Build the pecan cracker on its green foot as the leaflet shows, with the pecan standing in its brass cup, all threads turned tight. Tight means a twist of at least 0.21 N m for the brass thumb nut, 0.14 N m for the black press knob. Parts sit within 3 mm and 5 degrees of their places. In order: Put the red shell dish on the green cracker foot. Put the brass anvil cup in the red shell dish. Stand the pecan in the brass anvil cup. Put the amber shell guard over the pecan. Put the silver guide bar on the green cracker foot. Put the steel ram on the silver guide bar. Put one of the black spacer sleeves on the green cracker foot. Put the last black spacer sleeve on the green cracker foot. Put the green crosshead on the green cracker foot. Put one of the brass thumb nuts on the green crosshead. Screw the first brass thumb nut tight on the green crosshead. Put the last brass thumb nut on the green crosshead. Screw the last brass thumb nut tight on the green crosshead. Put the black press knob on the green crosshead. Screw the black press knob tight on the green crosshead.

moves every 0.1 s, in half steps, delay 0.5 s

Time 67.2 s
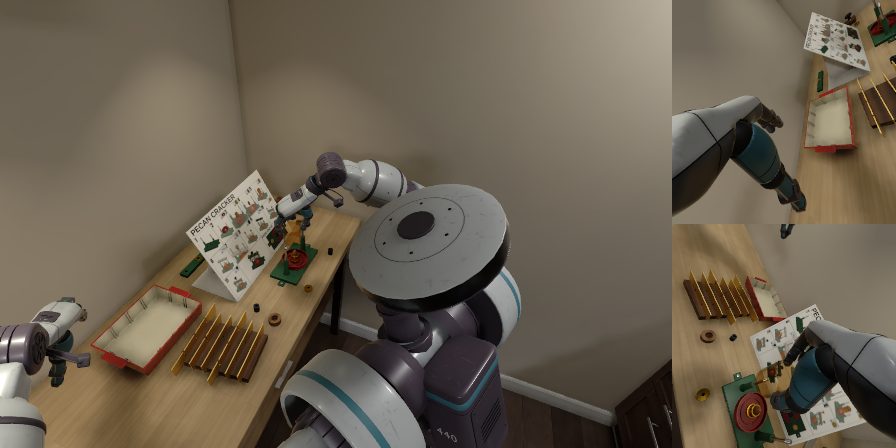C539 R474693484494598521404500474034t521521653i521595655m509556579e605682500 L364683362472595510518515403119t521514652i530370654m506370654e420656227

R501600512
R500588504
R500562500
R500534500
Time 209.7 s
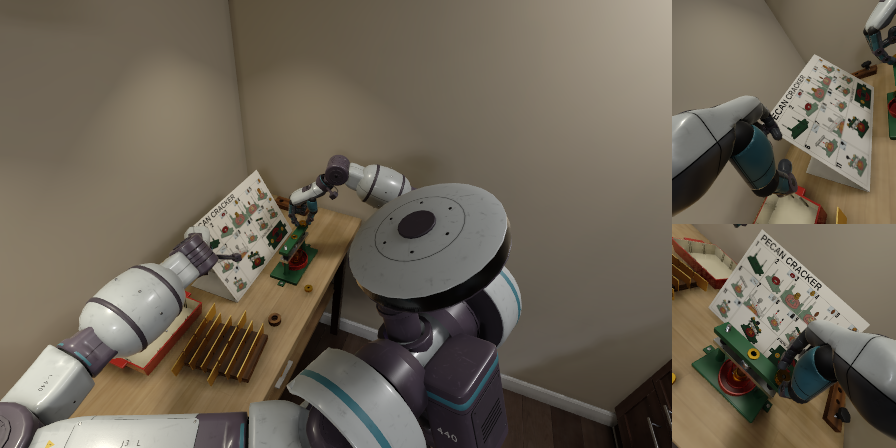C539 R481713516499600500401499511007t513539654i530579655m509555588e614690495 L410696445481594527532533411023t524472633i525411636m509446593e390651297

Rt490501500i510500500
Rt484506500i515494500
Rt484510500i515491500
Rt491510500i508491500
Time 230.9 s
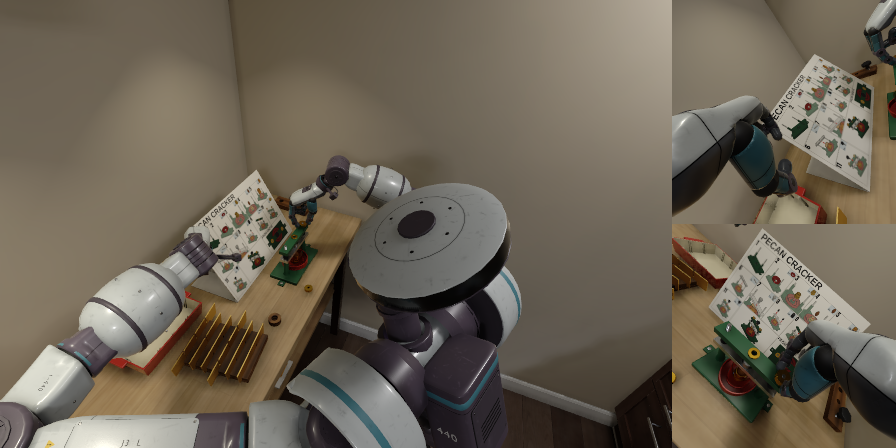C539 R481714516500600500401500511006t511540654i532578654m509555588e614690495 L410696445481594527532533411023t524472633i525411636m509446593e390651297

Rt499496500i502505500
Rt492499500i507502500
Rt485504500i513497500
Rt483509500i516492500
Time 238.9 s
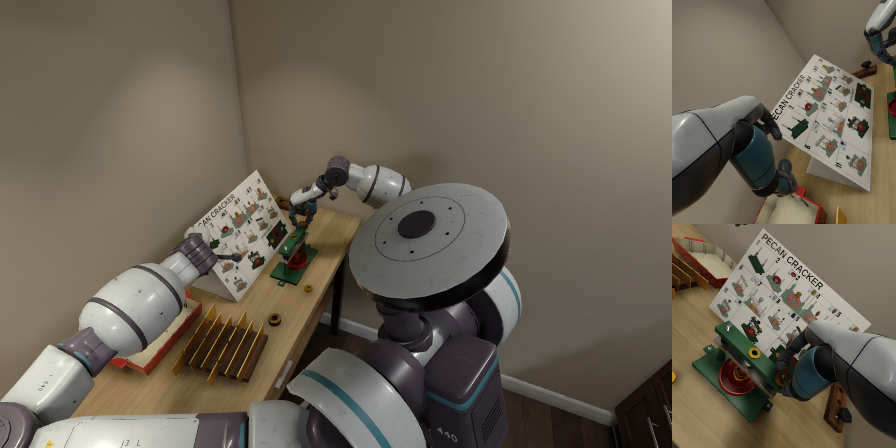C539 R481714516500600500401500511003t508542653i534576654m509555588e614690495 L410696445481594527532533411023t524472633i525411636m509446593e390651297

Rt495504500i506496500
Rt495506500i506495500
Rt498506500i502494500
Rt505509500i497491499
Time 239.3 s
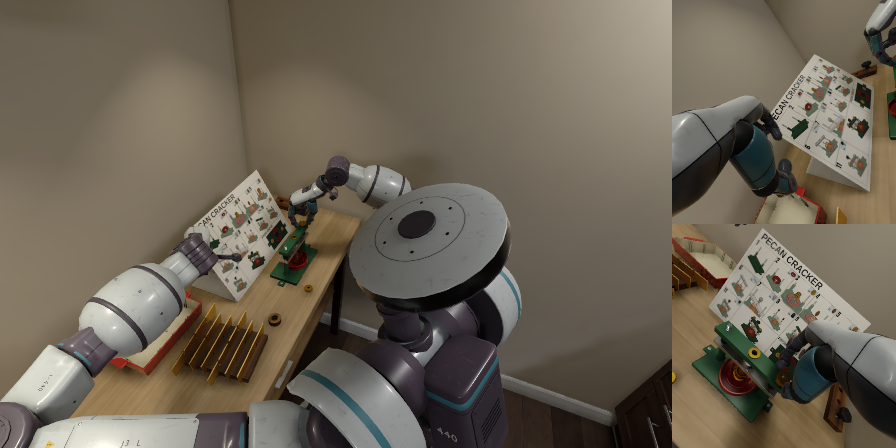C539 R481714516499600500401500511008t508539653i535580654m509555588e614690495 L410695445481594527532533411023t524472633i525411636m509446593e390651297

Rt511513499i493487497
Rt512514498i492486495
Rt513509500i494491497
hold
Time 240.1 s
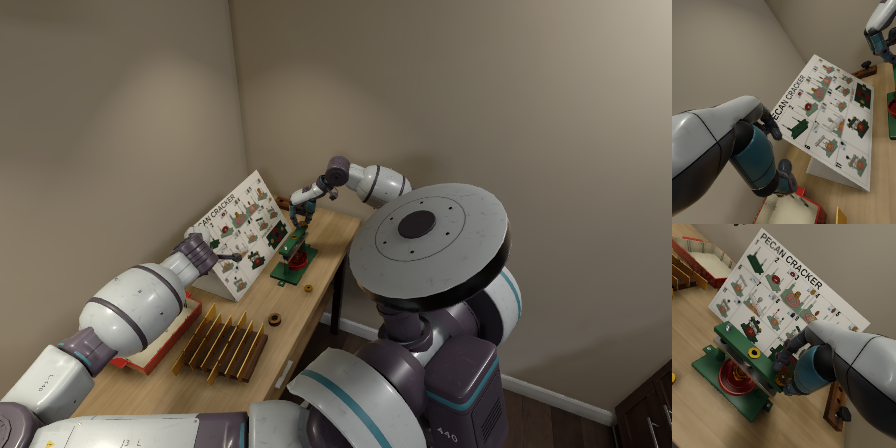C539 R481714516499600500401499511000t504546653i539572654m509555588e614690495 L411695445481594527532533411023t524472633i525411636m509446593e390651297

hold
Ri496491496
hold
Rt507511498i497492497
Rt500504499i501499499
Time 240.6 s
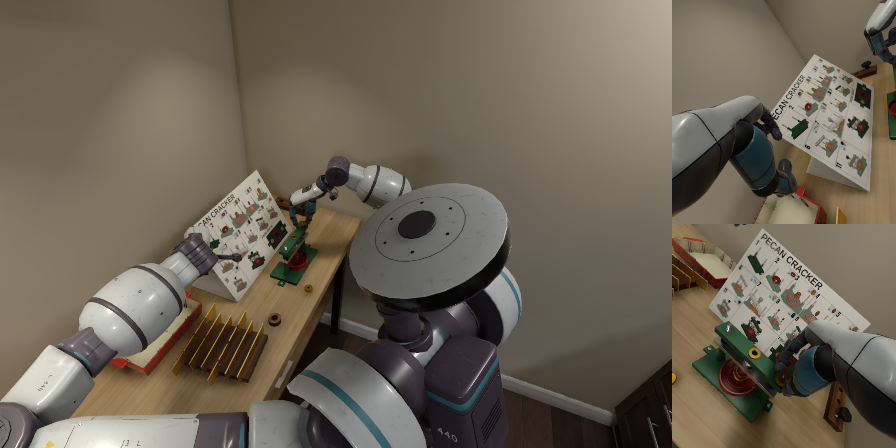C539 R481714516499600500401499511001t506543654i537573655m509555588e614690495 L410695445481594527532533411023t524472633i525411636m509446593e390651297

Rt496498499i504504500
Rt498497500i502505500
Rt504494500i496508500
R500500500t511492500i489508500
Rt516493500i486507500
Rt499501500i501499500
Rt502499501i498500501m500499503
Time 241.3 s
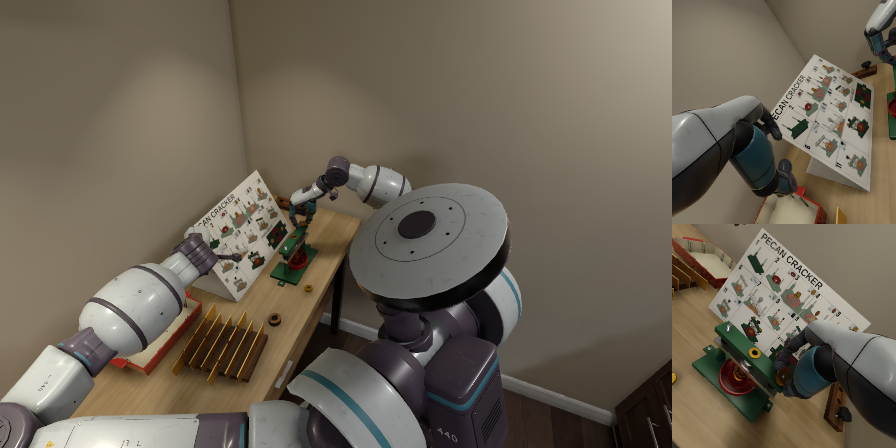C539 R481714516499600500401499511002t504542653i539576654m509555588e614690495 L410695445481594527532533411023t524472633i525411636m509446593e390651297

Rt505497500i494500501m500499505
hold
hold
Ri499500499
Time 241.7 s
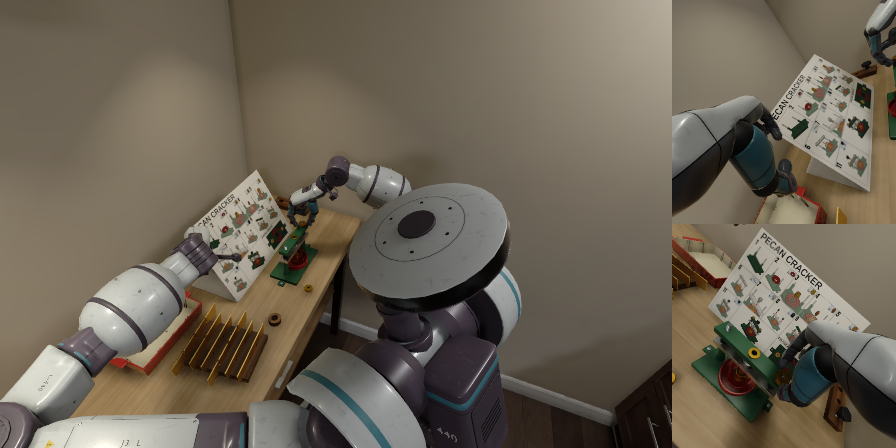C539 R481714516499600500401500511014t514535653i529584654m509555588e614690495 L410696445481594527532533411023t524472633i525411636m509446593e390651297

Rt501505500i501495500
R498500500t501506500i501494500
R498500500500498500500
Rt500503499i500496499
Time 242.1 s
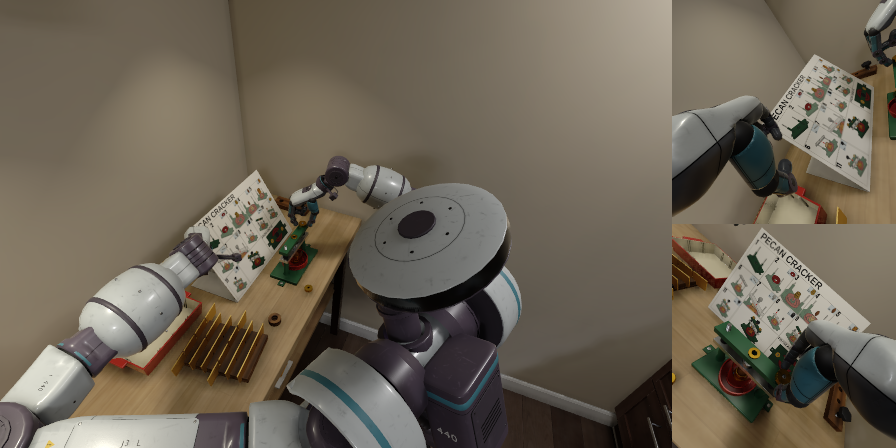C539 R481714516500600500401500511016t520533654i523585655m509554592e614690495 L410696445481594527532533411023t524472633i525411636m509446593e390651297

Rt501513496i502486496m500500498
Rt502523492i503477492m500499496
R500500500500506500500t503529490i505472490
R500498500500518500500m500500496
R498498500500530500500m500500496
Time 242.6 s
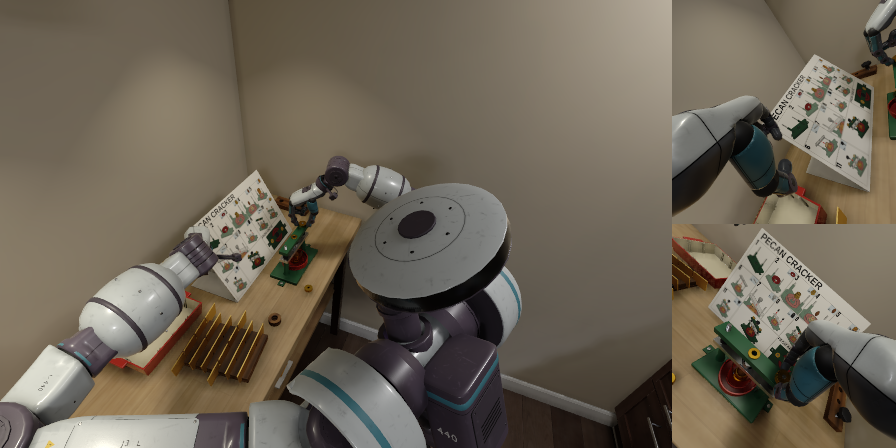C539 R481714516500600500401500511012t521535654i523581656m509554593e614690495 L410695445481594527532533411023t524472633i525411636m509446593e390651297

R498498500500534500500m500500496
R500498500500534500500t506528490m500500496
R500498500502534500500
R500498502502530500500t509528491m500500496
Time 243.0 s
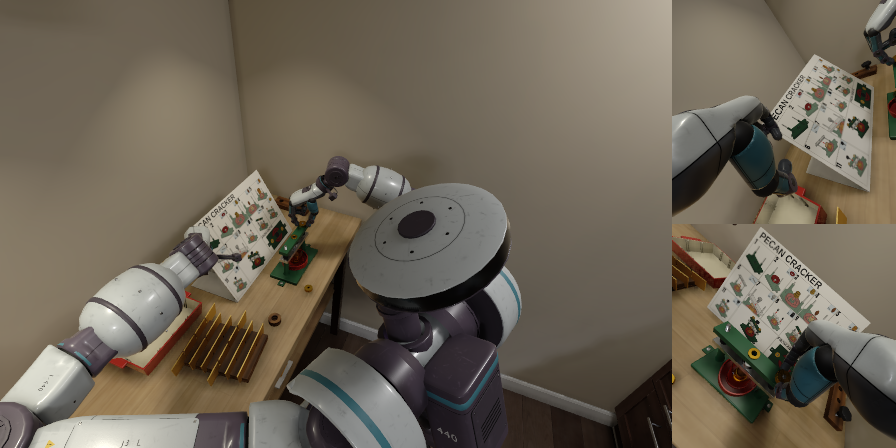C539 R481714516500600500401500514009t520537653i524579655m509554589e614690495 L410696445481594527532533411023t524472633i525411636m509446593e390651297

hold
Rt511529490m500501497
hold
hold
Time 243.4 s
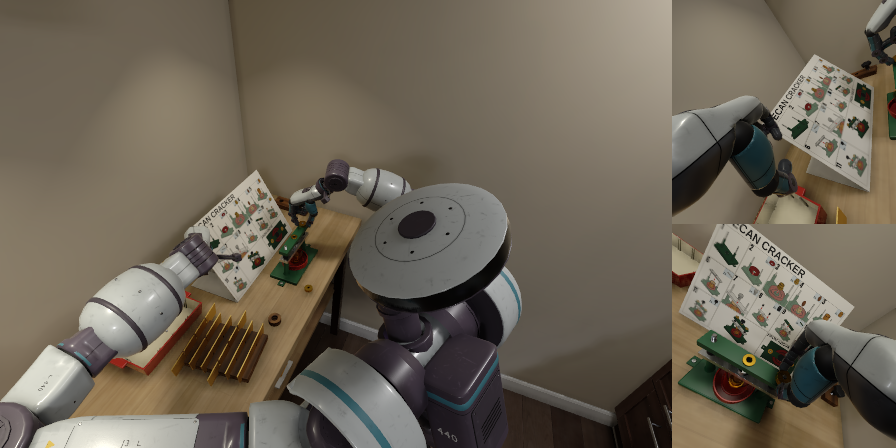C539 R480714516499600499407500538009t517537653i526579655m509554584e615690495 L410695445481594527532533411023t524472633i525411636m509446593e390651297

R500500502i502475490m500501499
hold
hold
R502500502t508528491
Rt506520494i501482494
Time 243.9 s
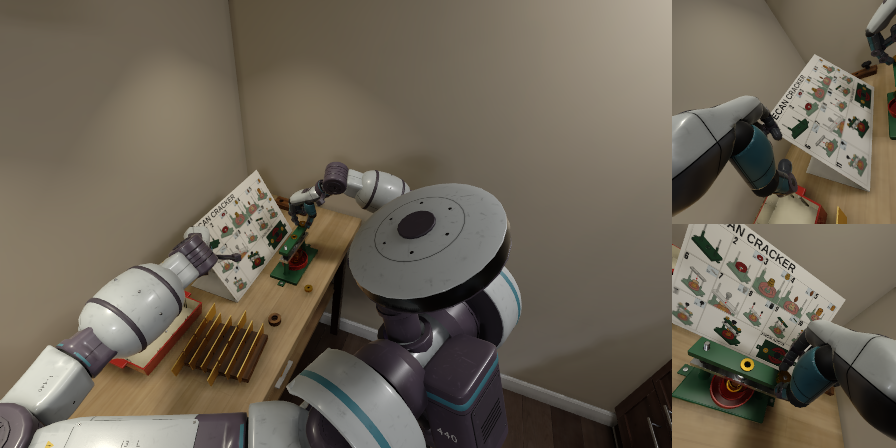C539 R480714515499600500412499547009t520537653i526578655m509555580e614691495 L410695445481594527532533411023t524472633i525411636m509446593e390651297

Rt502506499i500495499
Rt499500500i500501500
Rt499499500
hold
Rt500499500i500500499
Rt500497500i500502500
Rt500493500i498507500m500499505
R500500500i497507500m500498509
Rt501497500i497505500m500498509
Ri498501500m500500507
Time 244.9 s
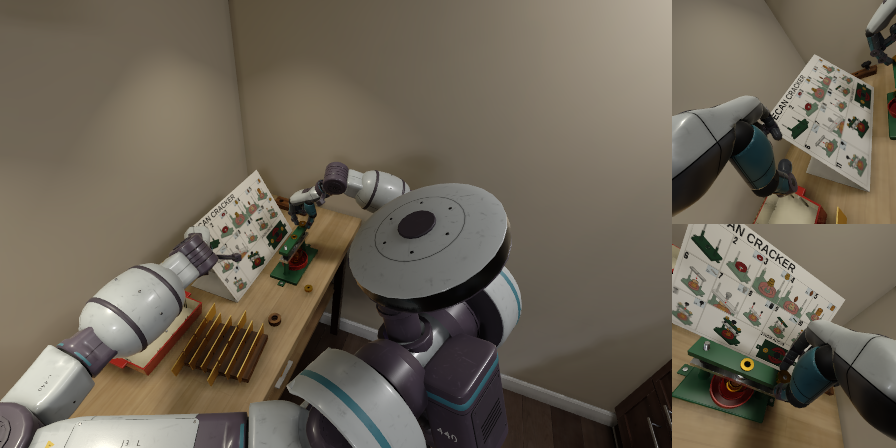C539 R480714515499600500412499547013t520535653i526581655m509556579e614691495 L410696445481594527532533411023t524472633i525411636m509446593e390651297

Rm500501505
Ri500499500m500500503
Rm500500503
hold
hold
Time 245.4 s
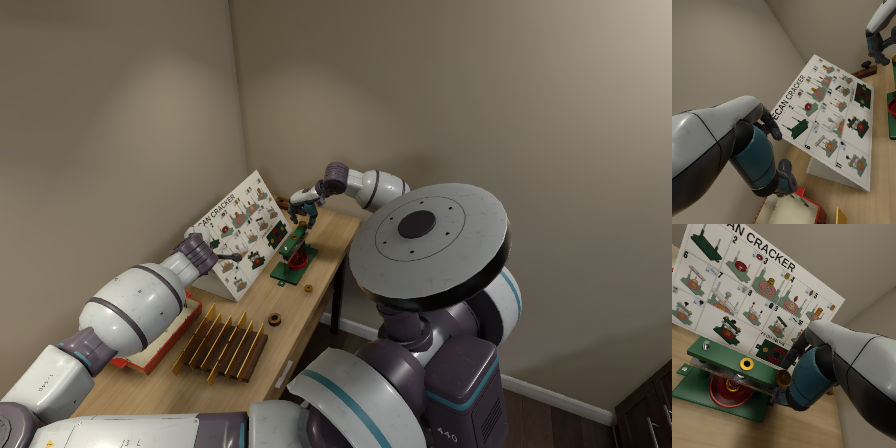C539 R480714516499600500412499547022t520528653i523588655m509554587e614691495 L410695445481594527532533411023t524472633i525411636m509446593e390651297

R500500502500490500500
R502500504500480498500
R502498504500476498500
R502498502498472500500
R500500500498470502500
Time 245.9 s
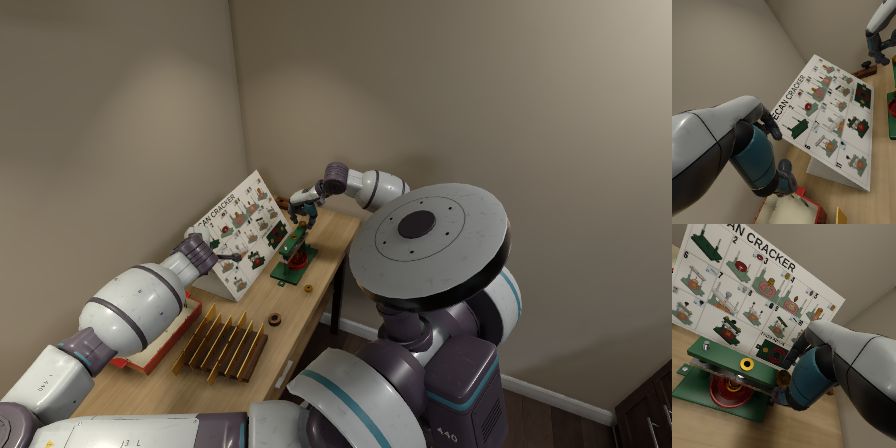C539 R480714516499600500412499547021t521529653i522587655m509554593e614691495 L410695445481594527532533411023t524472633i525411636m509446593e390651297

R500502502500472500500
R500500500500476500500
R500498502500480500500
hold
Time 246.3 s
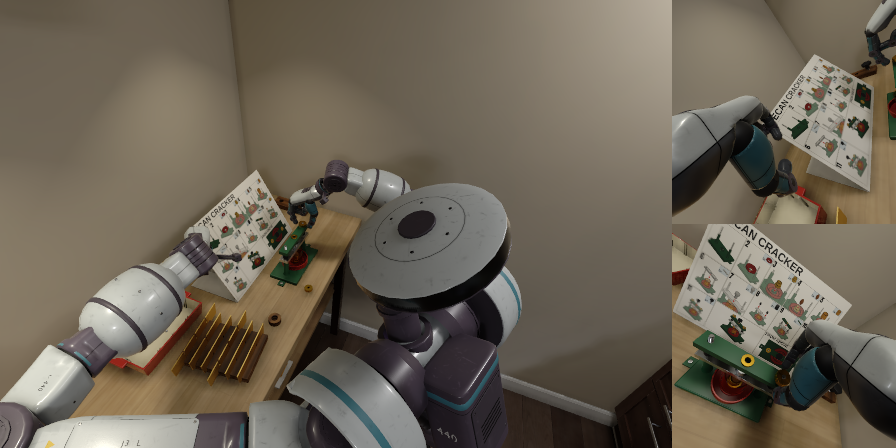C539 R481714516500600500407500536021t521529653i522587655m509554593e614690495 L410695445481594527532533411023t524472633i525411636m509446593e390651297

R500500500
hold
hold
Rt500502500i500498500
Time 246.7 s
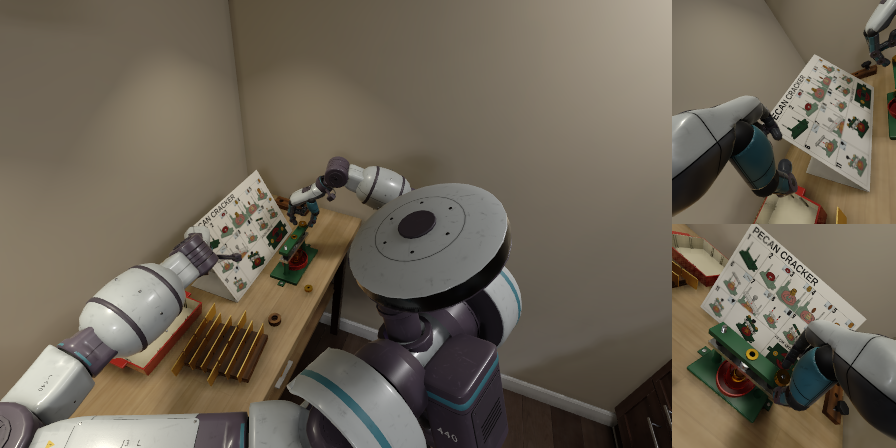C539 R481714516500600500401500516021t521529653i522587655m509554593e614690495 L410695445481594527532533411023t524472633i525411636m509446593e390651297

R500502500498500500500t500505500i500494500
Rt500509500i501491500
Rt500511500i501489500
Rt500504500i500497500
Rt501504499i501493498m500500499
R500500500t502514495i503483494m500500497
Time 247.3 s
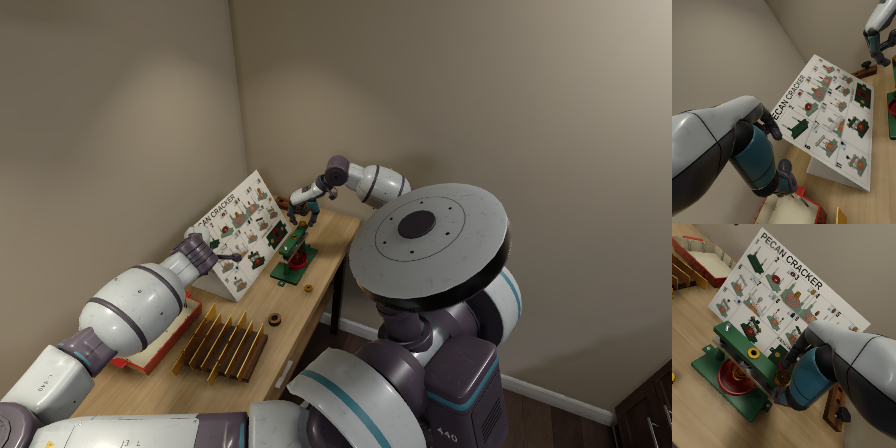C539 R481714516500600500401500511021t521529653i522587655m509554593e614690495 L410695445481594527532533411023t524472633i525411636m509446593e390651297

R500500500500502500500t503524491i505473490m500499496
R500498500500514500500t503527490i505472489m500500496
R500498500500526500500t503528490i504472489m500500496
R500498498500532500500m500500496
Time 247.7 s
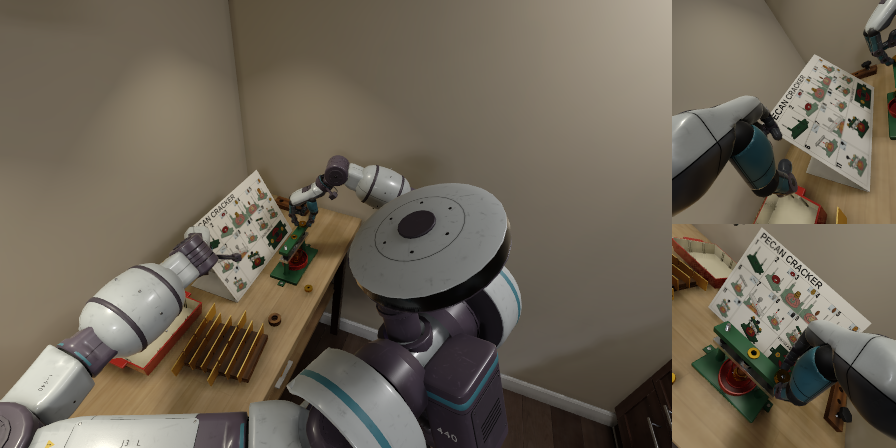C539 R481714516500600499401500511011t521536654i523581656m509554593e614691495 L410696445481594527532533411023t524472633i525411636m509446593e390651297

R502498500502534500500t506528491i505472490m500500496
R502498502502534500500m500500496
R502498502500532500500
R502498502500520500500t509529491m500500496
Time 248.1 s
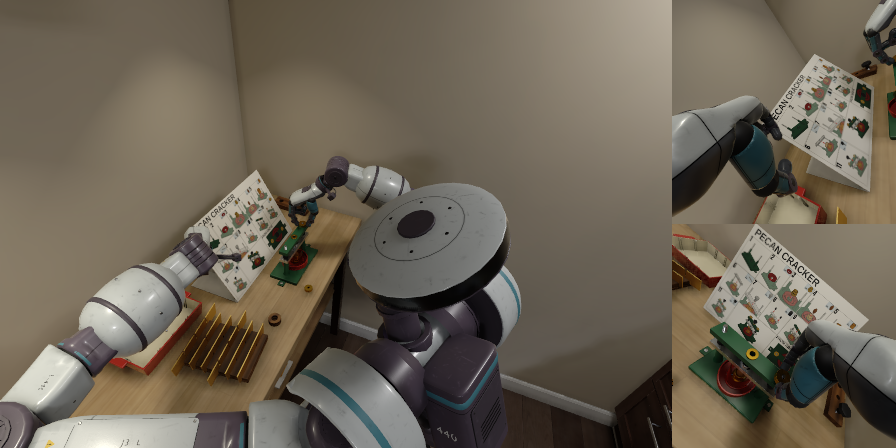C539 R480714516500600499402500518009t520536653i524578655m509554589e614691495 L410696445481594527532532411023t524472633i525411636m509446593e390651297

hold
hold
R502498500500514498500t510529490m500501498
R502498500500528498500e494496503
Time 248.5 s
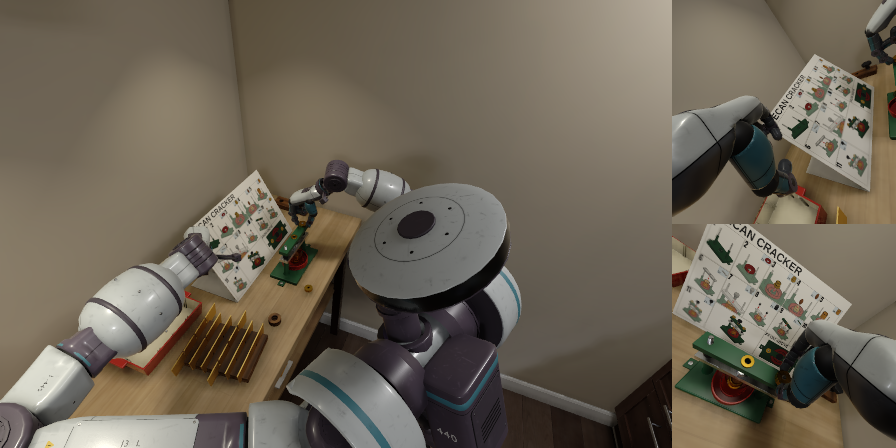C539 R480714516500600499408500539009t517536653i524578655m509554584e614691495 L410695445481594527532533411023t524472633i525411636m509446593e390651297

R502498500500532500500
R502498500502530500500t512529490m500501499
R502498500502520498500
hold
